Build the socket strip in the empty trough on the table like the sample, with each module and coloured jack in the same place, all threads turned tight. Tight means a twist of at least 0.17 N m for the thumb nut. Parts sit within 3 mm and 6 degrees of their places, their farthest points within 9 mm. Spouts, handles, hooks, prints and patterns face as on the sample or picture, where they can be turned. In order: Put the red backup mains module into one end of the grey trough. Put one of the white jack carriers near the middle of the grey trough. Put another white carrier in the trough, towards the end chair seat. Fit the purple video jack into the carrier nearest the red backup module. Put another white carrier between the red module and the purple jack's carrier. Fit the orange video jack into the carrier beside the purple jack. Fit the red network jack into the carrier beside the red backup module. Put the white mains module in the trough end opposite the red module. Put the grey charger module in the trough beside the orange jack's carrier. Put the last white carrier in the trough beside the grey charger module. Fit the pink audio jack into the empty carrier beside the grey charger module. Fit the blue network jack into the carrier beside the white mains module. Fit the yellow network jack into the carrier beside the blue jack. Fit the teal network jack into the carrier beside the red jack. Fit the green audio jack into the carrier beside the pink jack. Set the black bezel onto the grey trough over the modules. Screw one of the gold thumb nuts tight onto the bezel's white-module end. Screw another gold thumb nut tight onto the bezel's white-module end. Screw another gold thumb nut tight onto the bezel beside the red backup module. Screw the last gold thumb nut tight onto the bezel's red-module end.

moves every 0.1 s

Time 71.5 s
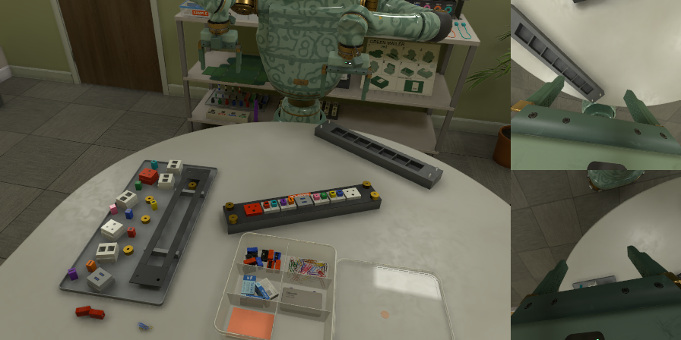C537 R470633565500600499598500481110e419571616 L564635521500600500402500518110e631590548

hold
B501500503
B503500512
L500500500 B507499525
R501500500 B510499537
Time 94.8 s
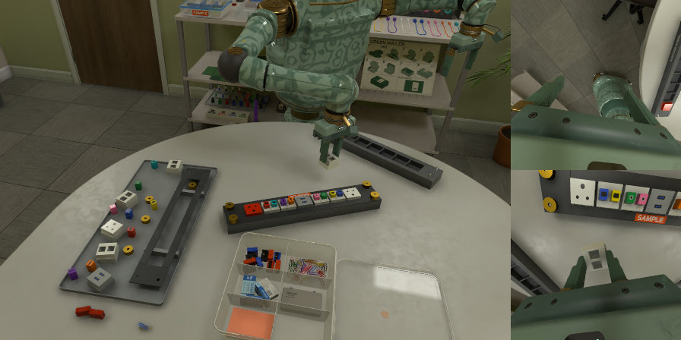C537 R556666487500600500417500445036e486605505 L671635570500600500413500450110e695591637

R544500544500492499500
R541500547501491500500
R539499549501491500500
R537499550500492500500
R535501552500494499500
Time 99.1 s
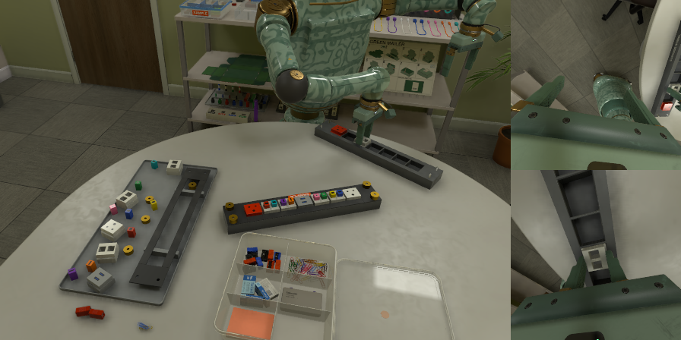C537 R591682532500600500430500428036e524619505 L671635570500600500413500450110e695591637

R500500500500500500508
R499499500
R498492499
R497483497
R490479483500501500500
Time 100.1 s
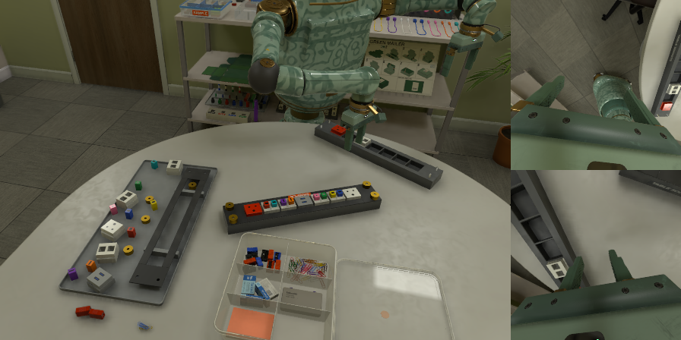C537 R575672508500600500424500435047e503610502 L671635570500600500413500450110e695592637

R458500452500509500500
R455500455499509500500
R452500458499510501500
R450500461500510501500
R448500465500510500500
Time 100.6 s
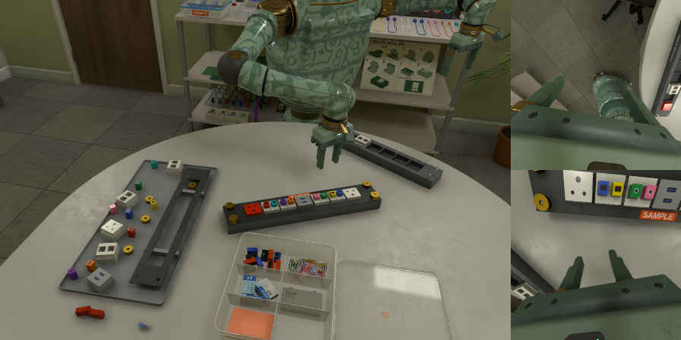C537 R551672484500600500414500450047e482607506 L671635570500600500413500450110e695592638

R445499469500510500500
R442499474499509500500
R440499479499509501500
R438500486500509501500
R438500492500509500500
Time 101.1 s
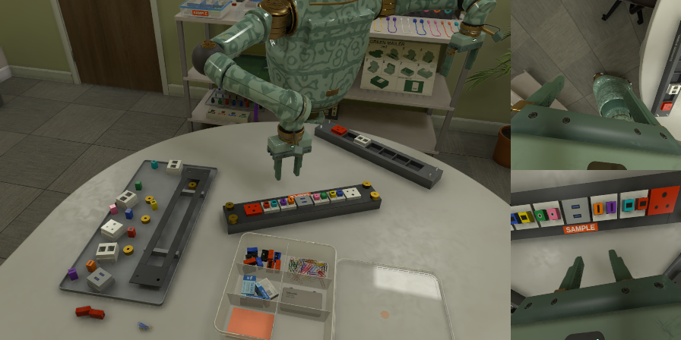C537 R519672470500600500406500466047e464603516 L671635570500600500413500450110e695592638

R437499498500510500500
R436499504500510501500
R437499509500510501500
R438499513500509500500
R439499518500509500500
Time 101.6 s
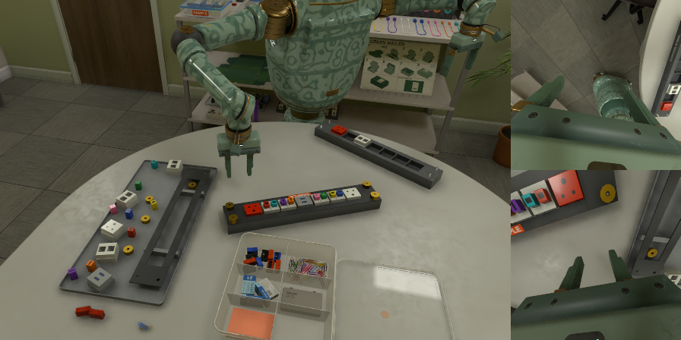C537 R485672473500600500401500483047e448598532 L671635570500600500413500450110e695592637

R441500522500509501500
R442499526500510501500e480487537
R443499528500509500500e482489539
R444500531500508500500
R446502533500507500500
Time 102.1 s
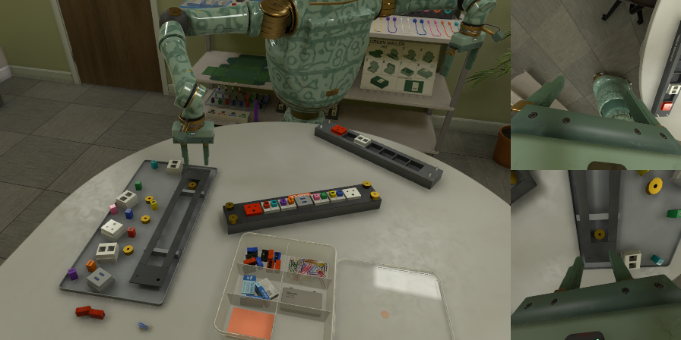C537 R453672486500600500400500500047e438591553 L671635570500600500413500450110e695591638

R453508530501505500500
R463515525501503500500
R477519516500502501500
R489517508
R497511502
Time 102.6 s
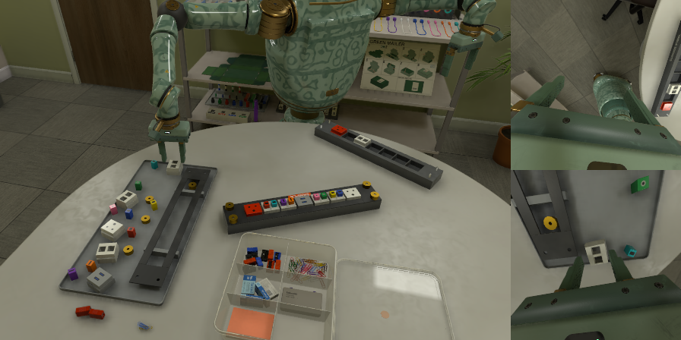C537 R437680497500600500400500506047e436589561 L671635570500600500413500450110e695591638

hold
hold
hold
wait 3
R501500500
Re500503501
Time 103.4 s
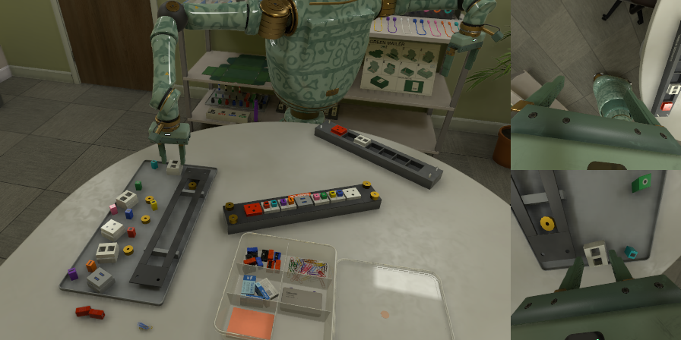C537 R437681497499600500400499506047e436589560 L671635570500600500413500450110e695591637

hold
hold
hold
hold
hold
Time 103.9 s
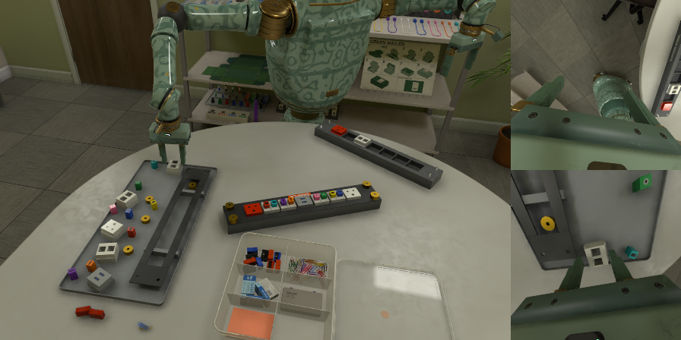C537 R437681497499600500400499506047e436590560 L671635570500600500413500450110e695592637

R499503502500500499500
R498506503
R499508502
R500508501
hold
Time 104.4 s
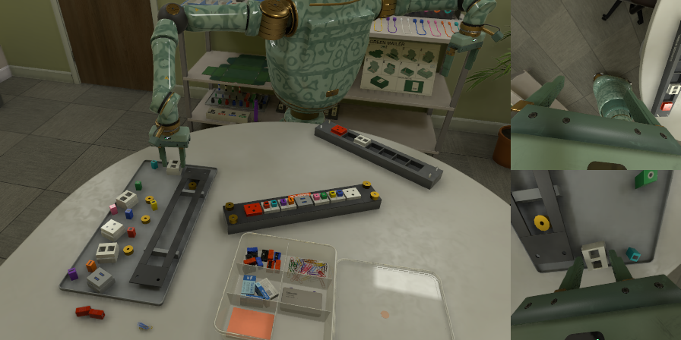C537 R436684498500600500400500506047e436591560 L671635570500600500413500450110e695592637

hold
hold
R500500501500500500479
hold
hold
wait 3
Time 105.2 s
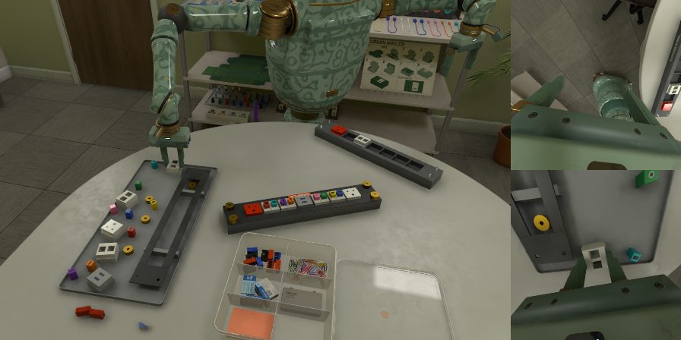C537 R436685498500600500400500506036e436591560 L671635570500600500413500450110e695592637

R500490500
R501478499
R508465497500499500500
R519459493e499492507
R535468488501497500500e501497496
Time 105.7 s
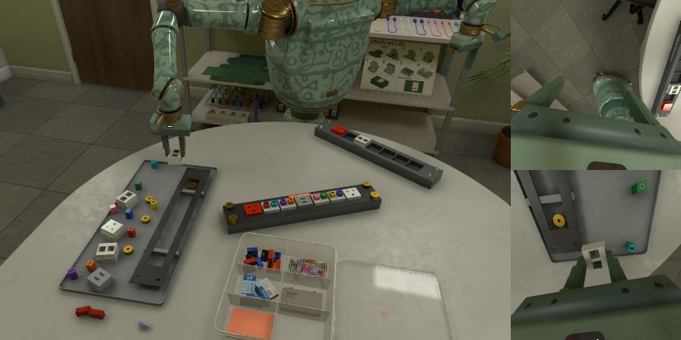C537 R440671497500600500400500505036e435587563 L671635570500600500413500450110e695592637

R550482483500495500500e503503484
R558493481500494500500
R560497482500492500500
R561500485500491499500
R561500487500491499500
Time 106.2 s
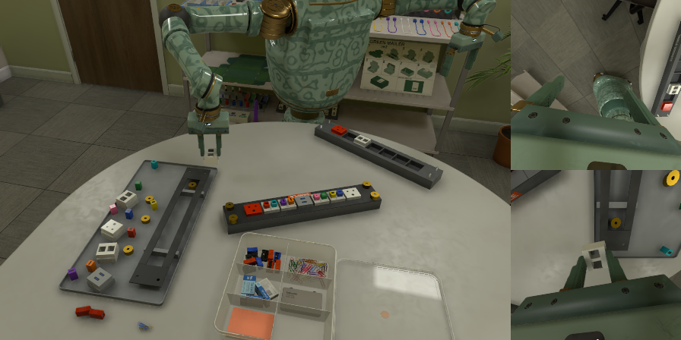C537 R470667488500600500400500492036e439590550 L671635570500600500413500450110e695591637

R561500489500491500500
R561500491500491500500
R562500493500491499500
R562499494500490499500
R561499496500490500500
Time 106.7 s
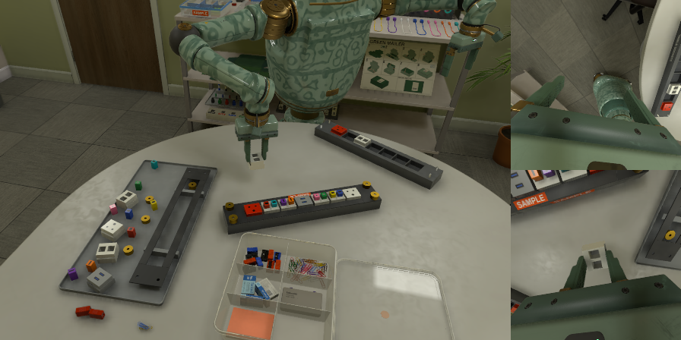C537 R503667483500600501403500475036e450598530 L671635570500600500413500450110e695591637

R562500498499491500500
R562500501499491499500e536511467
R561499503500491499500
R561499504500491499500
R561500507500490500500
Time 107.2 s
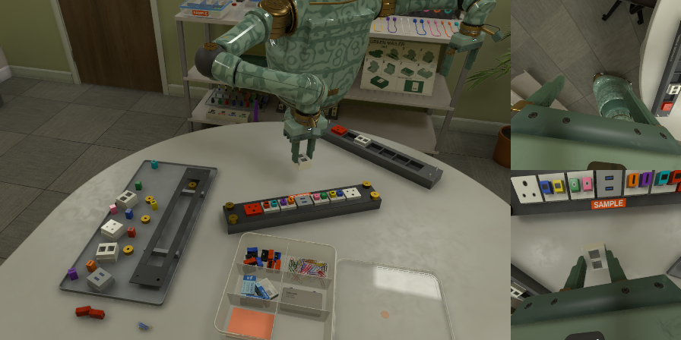C537 R537667484500600500409500459036e471605512 L671635570500600500413500450110e695591637

R561500509500490500500
R561500511500491499500
R561499513500491499500
R560499514499491499500
R559499516499491500500
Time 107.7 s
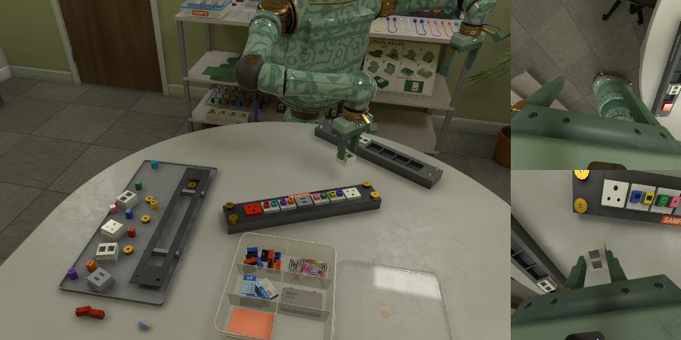C537 R570667490500600500418500443036e499609502 L671635569500600500413500450110e695591637

R559499518500490500500
R558499520500491499500
R557500522500492499500
R557500523500493499500
R555502523500494499500
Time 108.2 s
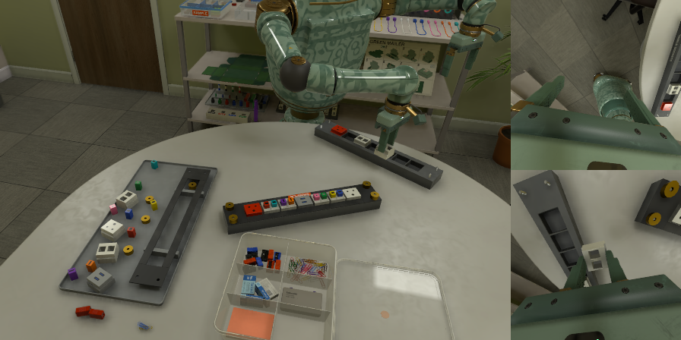C537 R602667501499600501428500431036e530609503 L671635570500600500413500450110e695591637

R545511521499496499500
R532520516499498499500
R515522508
R504518502
R499510500
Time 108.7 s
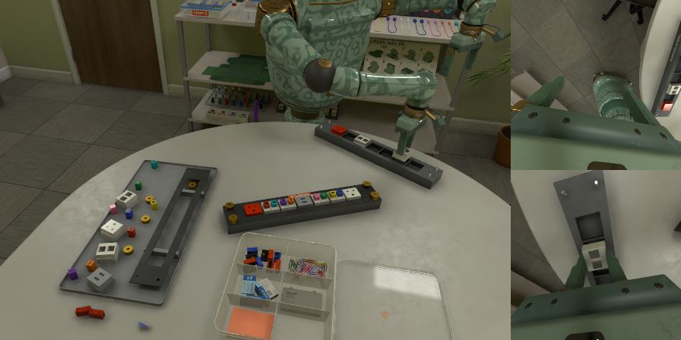C537 R617675508500600500430500428036e544614510 L671635569500600500413500450110e695591637

hold
hold
hold
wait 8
R499501500
R500503500
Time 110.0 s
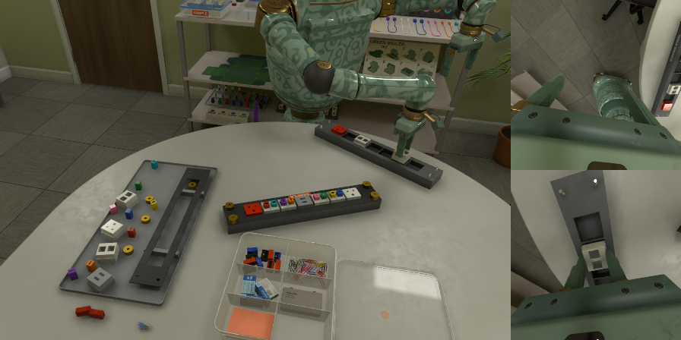C537 R616677508500600500430500428036e544615510 L671635570500600500413500450110e695591637

R500506500
R500508501
R500510500
R499514500
R499516500
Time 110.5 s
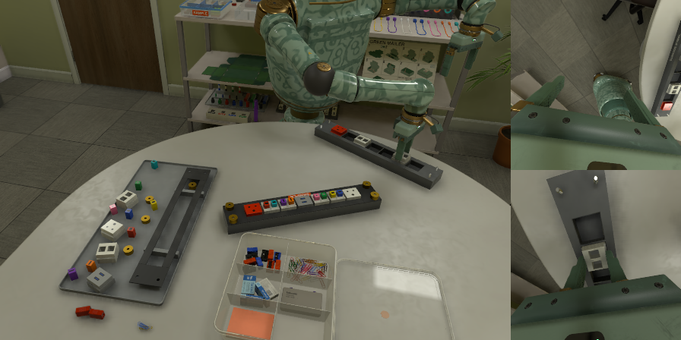C537 R616680508500600500430500428036e544617510 L671635570500600500413500450110e695591638

R499516500
R499513501
R499511501
R499507501
R499503501
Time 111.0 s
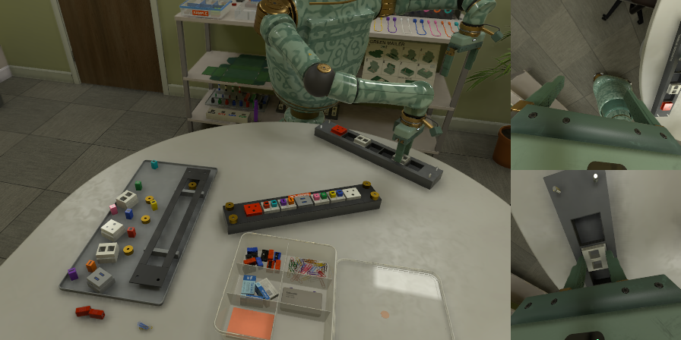C537 R616681508500600500430500428036e545618511 L671635570500600500413500450110e695591637

R499502501
hold
hold
hold
R500500500
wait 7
R500500500500500500510
R500500500500500500508
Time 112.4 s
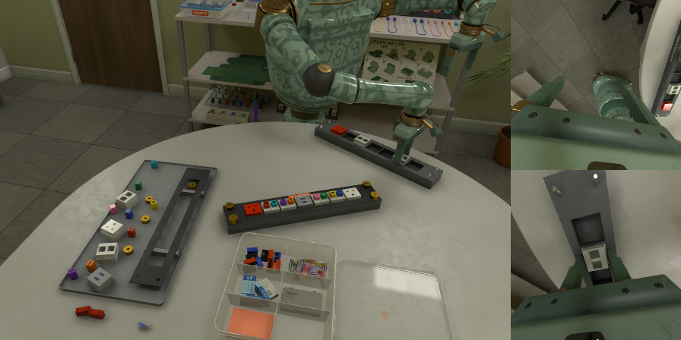C537 R617681508500600500430500428046e544617511 L671635570500600500413500450110e695591637

hold
R499496501
R499490501500499500500
R499483501
R499478500
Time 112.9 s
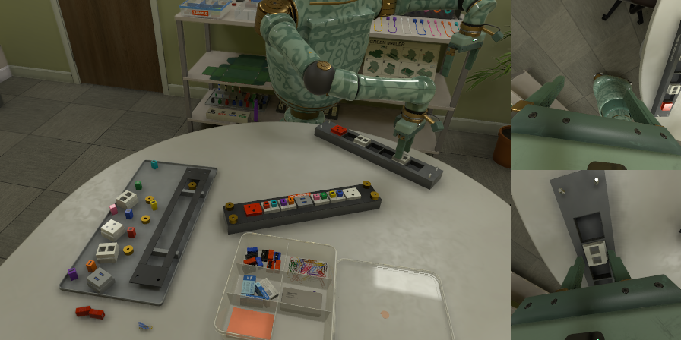C537 R616676508500600500431500428044e544615510 L671635570500600500413500450110e695591637

R500479500
R500484500
R500490500
hold
hold
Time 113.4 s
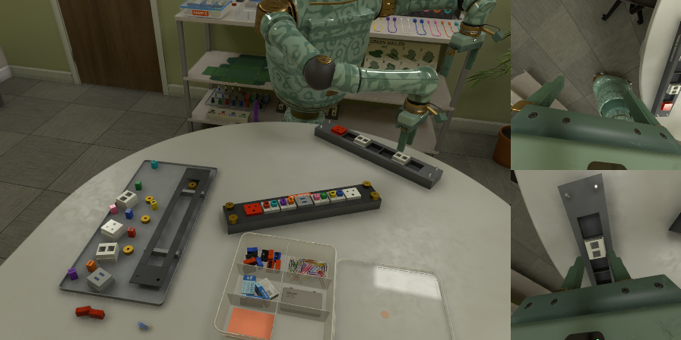C537 R616671508500600500431500428044e544611509 L671635570500600500413500450110e695591637

hold
B499499501
B497495503
B493490506
B489484510
R498499501 L498499501500500500500 B486479513
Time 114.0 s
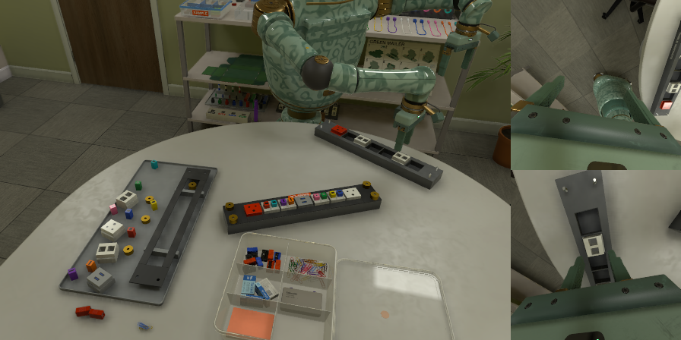C537 R614671509500600500432500427044e541611509 L667635572500600500414500448110e690591640

B484474516
B481470519
L499499500 B478466521
B476462523
B473458526
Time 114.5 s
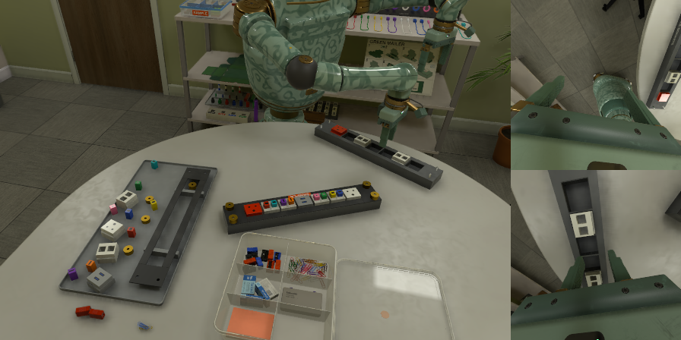C537 R602671515500600500438500422044e530611509 L651635581500600500418500442110e668591651

B471456528
B470453529
B469451530
B468449531
B467448532
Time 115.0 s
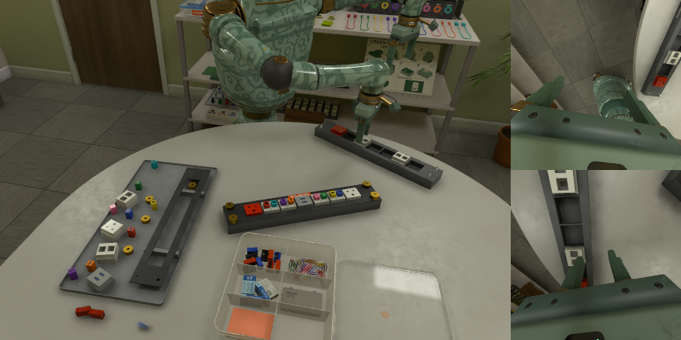C537 R584671521500600500447500415044e513611508 L625635593500600500425500434110e635591664

B467448533
B467448533
B467447533
B468449531
B469451530
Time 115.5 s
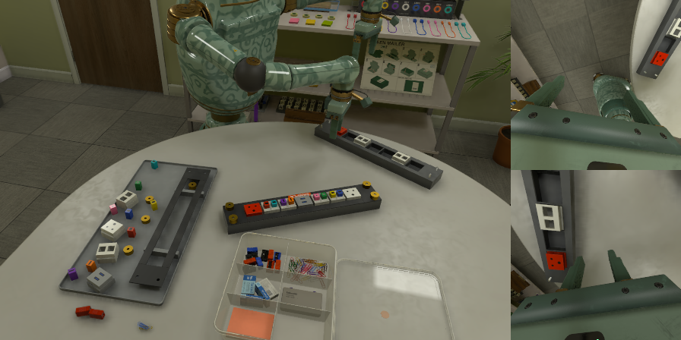C537 R563671526500600500457500410044e494611504 L595635602500600500434500425110e596591674

B471454529
B472456528
B473458526
B475462523
B478466521
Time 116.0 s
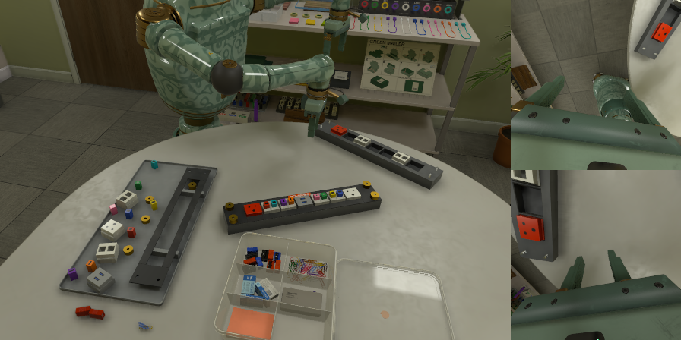C537 R545671528500600500467500406044e479611499 L569635607500600500442500419110e564591679

B481471518
R501500500500500501500 B484475516
B487480513
B490484510
B493490506
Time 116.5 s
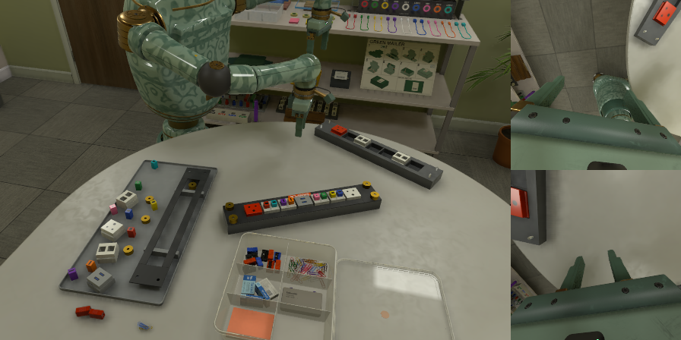C537 R536670529499600500472500404044e472611496 L556635609500600500447500416110e546591680

B497495503
B497494500
B492486500
B486474500
B482465500
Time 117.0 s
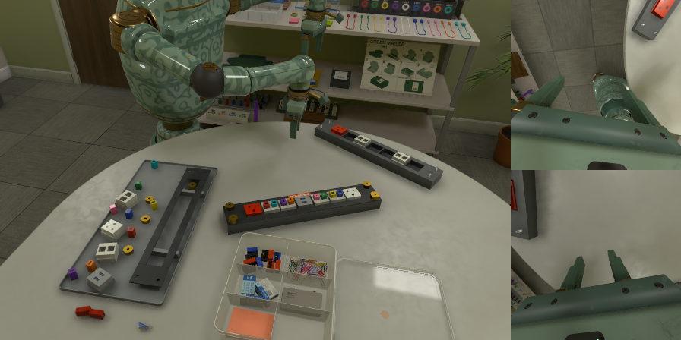C537 R530671526499600500473500404044e465611493 L549635606500600500447500415110e538591677

B480462499
B482466499
B487475500
B493487501
hold
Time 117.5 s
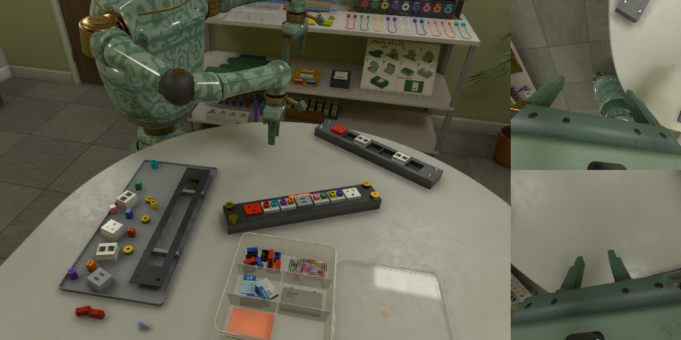C537 R514670517500600500472500404044e450611484 L533635597501600500447500415110e523591668

hold
hold
hold
hold
hold
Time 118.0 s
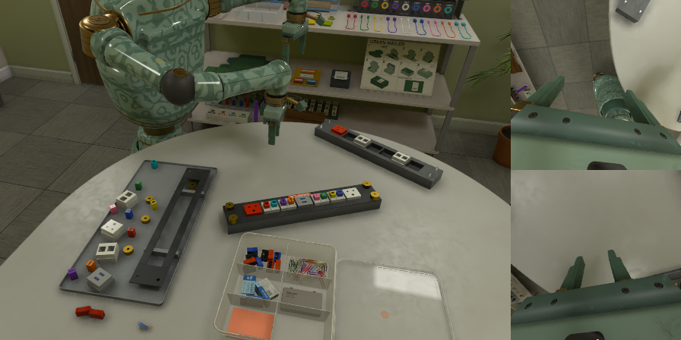C537 R515671517499600500472500404044e450611484 L534635597500600500447500415110e524591668

R493500494500501500500
R484500485500502500500
R474500475500504500500
R466500467500506500480
R460501461500508500500
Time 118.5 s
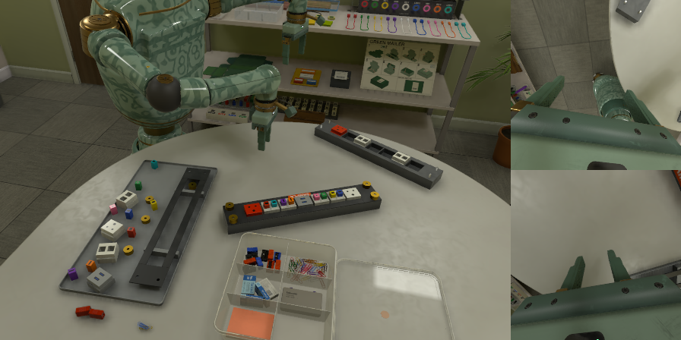C537 R505671507500600500467500406029e440611474 L534635597500600500447500415110e523591668

R457501458500509500500
R456501458500509501500
R456501458500510501500
R456501458500510501500
R456501457500510500500
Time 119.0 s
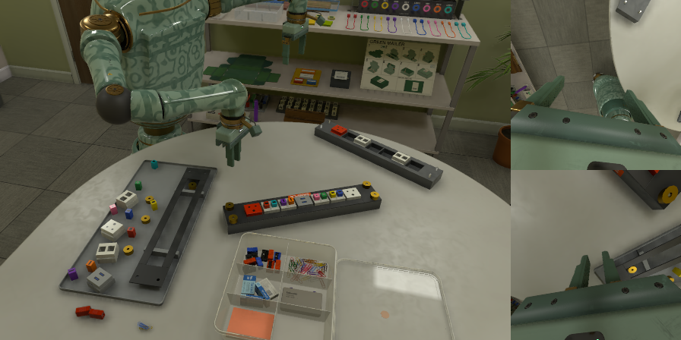C537 R482671484500600500451500413024e414610458 L534635597500600500447500415110e523591668

R457501457500510500500
R456501457500510501500
R456501458500510501500
R457502458500510501500
R458501457500510500500
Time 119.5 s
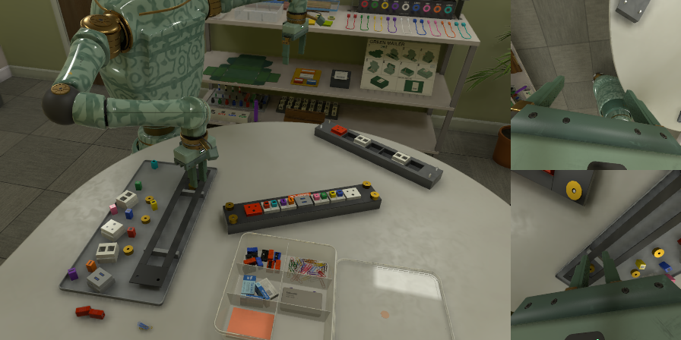C537 R459672461500600500435500424024e387607453 L534635597500600500447500415110e523591668

R457501458500510500500
R456501458500510500500
R457501458500510500500
R458501457499510501500
R457501457499510501500
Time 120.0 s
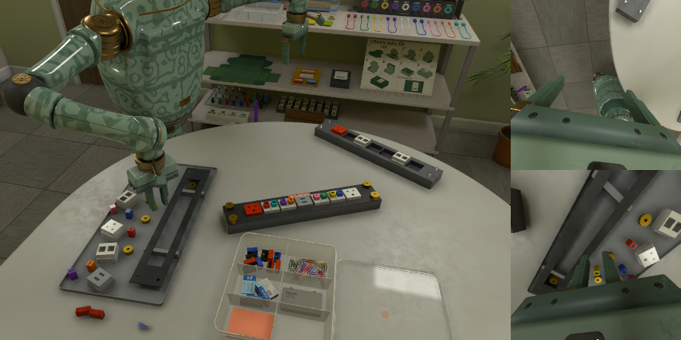C537 R436673437500600500422500437024e367603456 L534635597500600500447500415110e523591668

R457501458500510500500
R457501458500510500500
R457501458499510500500
R457500457499509500500
R457501458500508500500
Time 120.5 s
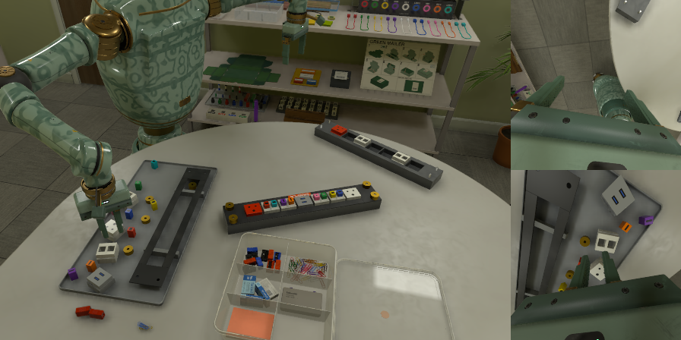C537 R412674414500600500412501452024e358600459 L534635597500600500447500415110e523591668

R458502459499507500500
R464506464499505501500
R472511472
R483514484500501500500
R493514493
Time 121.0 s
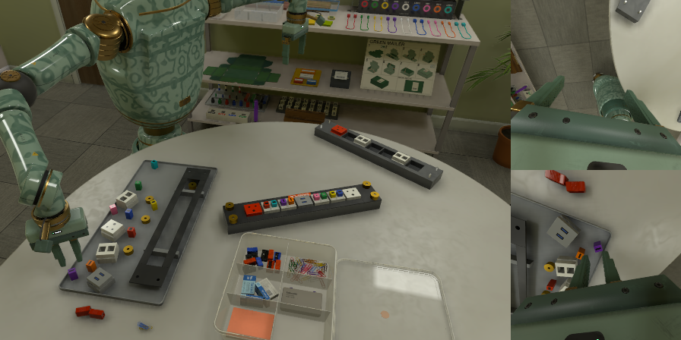C537 R395678397501600501409501460024e361602458 L534635597500600500447500415110e523591668

R498509498
R500503500499500501500
hold
hold
hold
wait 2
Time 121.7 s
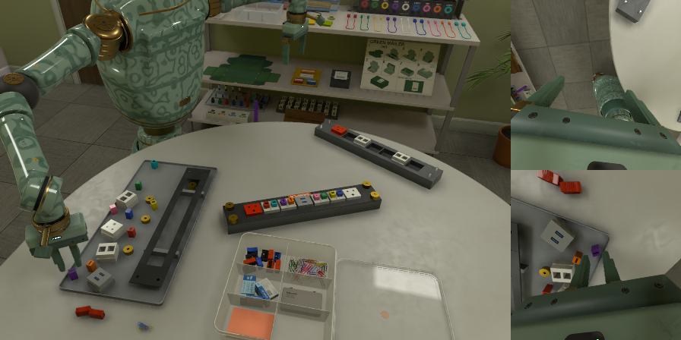C537 R395681397500600500408500460024e362603457 L534635597500600500447500415110e523591668

R501501498500496499500
R501503496500493499500
R501508497500495500500
R500512499
R500509500
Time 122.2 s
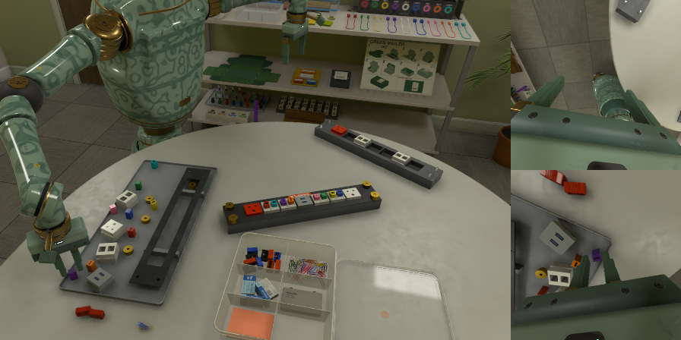C537 R395684396500600500411500454024e364605457 L534635597500600500447500415110e523591668

R499503500500500500500
hold
R500499501500500500483
hold
hold
